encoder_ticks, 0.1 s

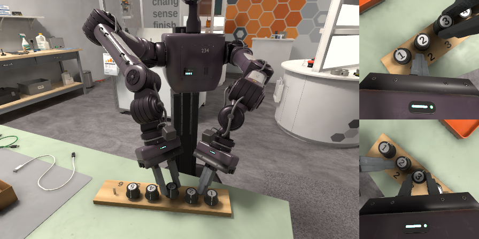R joints -60 146 38 84 -32 16 -60, 661 -225 905, 40 20 -89, 44 -90 0, 30. L joints 80 -6 -73 37 -61 -10 -115, 665 -138 880, 29 -45 -85, -85 -52 -2, 0. Torso joints 660. Camera 1045 -284 1280, -88 19 -43, 21 98 0
1366,3709,2479,3002,1681,2232,1367,30,2954,1977,1213,2472,1358,1935,742,0,660

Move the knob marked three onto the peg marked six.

1369,3711,2478,2999,1678,2239,1367,0,2947,1955,1201,2428,1353,1947,729,0,659
